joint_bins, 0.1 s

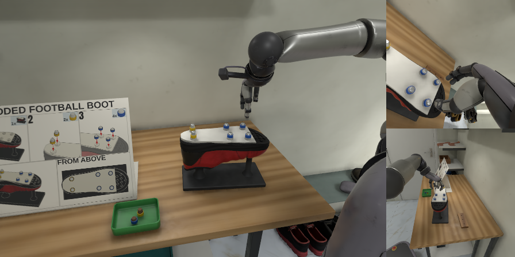R joints 155 54 46 123 -91 -93 104, 433 -222 251, 0 0 -100, 64 -77 0, 44, tips 13 11 104, 20 68 106, 6 68 105, -9 34 56. Torso joints 712. Base. Camera 101 304 510, 64 -61 -47, -70 -72 0

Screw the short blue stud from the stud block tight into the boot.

129 125 131 129 133 126 131 140 128 128 128 128 128 128 128 128 128 128 128 128 128 128 128 128
